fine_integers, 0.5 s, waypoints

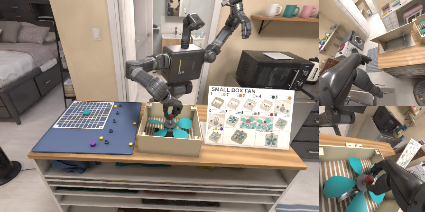R 518 -342 128, 0 0 -100, -26 96 0, 23, tips 14 27 125, 24 66 125, 6 64 125, -10 43 56, -22 42 51. L 262 239 442, 0 0 -100, -100 0 0, 96, tips 15 12 123, 21 -106 124, 4 -106 125, -13 -107 122, -28 -104 102. Base. Camera 1130 -682 640, -76 34 -55, 39 92 3
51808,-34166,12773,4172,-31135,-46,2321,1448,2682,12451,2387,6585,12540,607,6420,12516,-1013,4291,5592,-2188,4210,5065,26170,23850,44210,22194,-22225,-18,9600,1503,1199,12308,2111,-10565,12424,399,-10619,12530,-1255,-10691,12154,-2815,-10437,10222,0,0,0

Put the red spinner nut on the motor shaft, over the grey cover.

51742,-34045,11961,4442,-31085,-34,784,1555,3611,12246,2291,5979,12373,601,6093,12392,-1027,4317,5587,-2119,4125,5133,26153,23848,44202,22201,-22235,-35,9600,1500,1198,12309,2112,-10565,12424,399,-10619,12530,-1256,-10691,12154,-2815,-10437,10222,-7,-13,-1
